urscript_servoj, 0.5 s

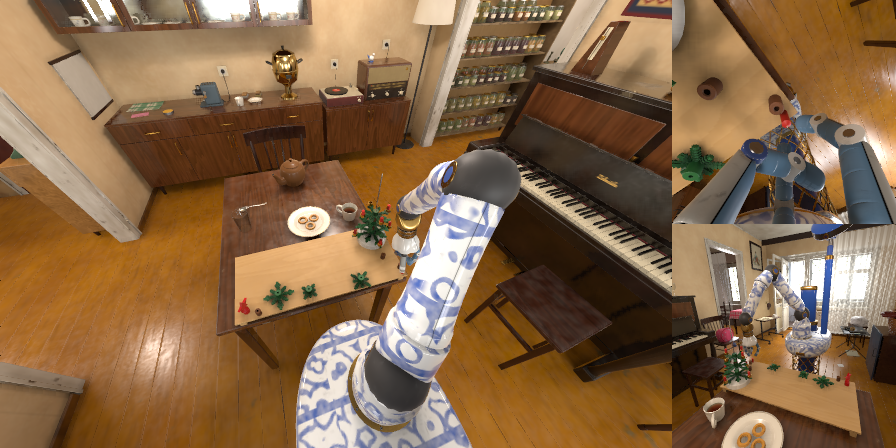R joints 50 33 21 115 -29 43 147, 368 -243 88, -16 -7 -98, -90 -40 17, 34, tips 0 29 102, 20 11 147, -20 12 147. Torso joints 514. Base. Head -18 47. Camera 16 126 778, 65 -21 -73, -31 -95 0
servoj([0.8743, 0.5692, 0.3622, 2.0115, -0.5007, 0.7588, 2.5608])
rq_move(194)
set_thumb([0.000, 0.029, 0.102])
set_index([0.020, 0.011, 0.147])
set_middle([-0.020, 0.012, 0.147])
set_torso([0.514])
set_base([0.000, 0.000, 0.0000])
set_head([-0.3133, 0.8197])

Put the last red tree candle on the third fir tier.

servoj([0.8604, 0.6364, 0.3465, 2.0169, -0.5609, 0.6969, 2.6203])
rq_move(195)
set_thumb([0.000, 0.029, 0.103])
set_index([0.020, 0.011, 0.146])
set_middle([-0.021, 0.011, 0.147])
set_base([0.000, 0.000, -0.0001])
